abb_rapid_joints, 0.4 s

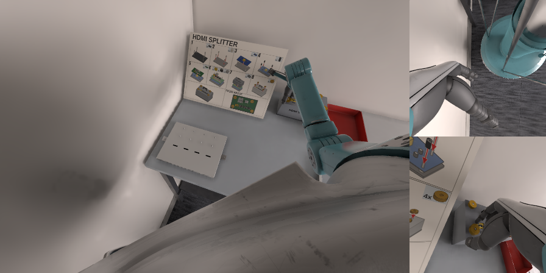R joints 17 31 16 82 -6 -85 58, 422 -600 949, 1 0 -100, 20 -98 0, 25, tips 15 19 124, 15 74 125, 7 43 74. L joints -34 12 -9 80 10 -49 7, -22 257 644, -71 0 -70, -70 3 71, 96, tips 15 12 123, 21 -106 124, 4 -106 125. Torso joints 436. Base. Head -26 57. Camera 95 -30 1479, 49 -23 -84, -43 -90 0
T_ROB_R: MoveAbsJ [16.7,31.3,15.7,82.4,-5.9,-84.7,57.8], vmax, fine, tool0;
T_ROB_R: g_MoveTo 24.7;
T_ROB_R: Set_thumb [14.9,19.2,124.4];
T_ROB_R: Set_index [15.4,74.5,125.4];
T_ROB_R: Set_middle [6.5,43.2,74.2];
T_ROB_L: MoveAbsJ [-34.1,12.3,-9.2,79.5,9.6,-49.5,6.5], vmax, fine, tool0;
T_ROB_L: g_MoveTo 96.0;
T_ROB_L: Set_thumb [15.1,12.0,123.1];
T_ROB_L: Set_index [21.2,-105.7,124.2];
T_ROB_L: Set_middle [4.1,-106.2,125.3];
Set_torso [436.5];
Set_base [0.0,0.0,0.0];
Set_head [-25.5,57.4];

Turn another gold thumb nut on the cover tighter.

T_ROB_R: MoveAbsJ [13.8,32.8,16.5,84.4,-1.2,-81.2,52.0], vmax, fine, tool0;
T_ROB_R: g_MoveTo 24.4;
T_ROB_R: Set_thumb [14.2,18.5,124.5];
T_ROB_R: Set_index [15.4,74.3,125.4];
T_ROB_R: Set_middle [6.5,43.2,74.0];
Set_head [-25.4,57.4];
